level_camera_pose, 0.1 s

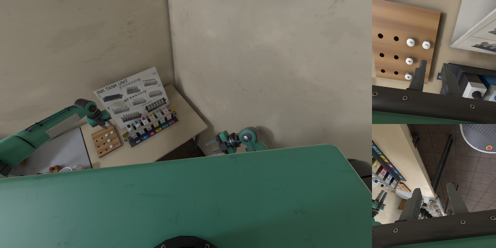R 132 643 212, -67 74 -3, 49 41 -77, 44. L -506 714 384, 1 100 0, 83 0 56, 26. Base. Head -6 61. Camera 827, 0 87 49, 100 0 0
R533661303433574497549541423044 L374678346501600500583500556026 B500500500 E500500

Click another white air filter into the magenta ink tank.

L368688346500600500583500556026
